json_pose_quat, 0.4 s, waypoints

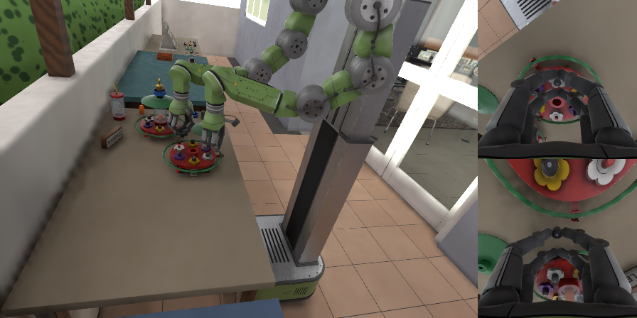R 539 -140 67, 1 0 -100, 90 45 0, 12, tips 18 -14 147, 18 14 147, -18 7 144, -18 -6 144. L 422 46 109, -4 -6 -100, 49 87 -7, 0, tips 18 6 146, 18 -7 146, -18 -6 145, -18 7 146. Base. Camera 544 878 611, -22 -81 -54, -97 18 13
{"right": {"position": [0.539, -0.140, 0.067], "rotation": [0.002, 0.526, 0.850, 0.001], "gripper": 0.012, "thumb": [0.018, -0.014, 0.147], "index": [0.018, 0.014, 0.147], "middle": [-0.018, 0.007, 0.144], "ring": [-0.018, -0.006, 0.144]}, "left": {"position": [0.422, 0.046, 0.109], "rotation": [0.010, -0.254, -0.967, 0.032], "gripper": 0.000, "thumb": [0.018, 0.006, 0.146], "index": [0.018, -0.007, 0.146], "middle": [-0.018, -0.006, 0.145], "ring": [-0.018, 0.007, 0.146]}, "base": [0.000, 0.000, 0.000]}

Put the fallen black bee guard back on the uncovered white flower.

{"right": {"position": [0.540, -0.134, 0.112], "rotation": [-0.001, 0.462, 0.887, 0.001], "gripper": 0.000, "thumb": [0.018, -0.002, 0.142], "index": [0.018, -0.003, 0.139], "middle": [-0.018, -0.002, 0.140], "ring": [-0.018, 0.003, 0.140]}, "left": {"position": [0.423, 0.046, 0.109], "thumb": [0.018, 0.004, 0.145], "index": [0.018, -0.004, 0.144], "middle": [-0.018, -0.003, 0.145], "ring": [-0.018, 0.003, 0.145]}, "base": [0.000, 0.000, -0.001]}
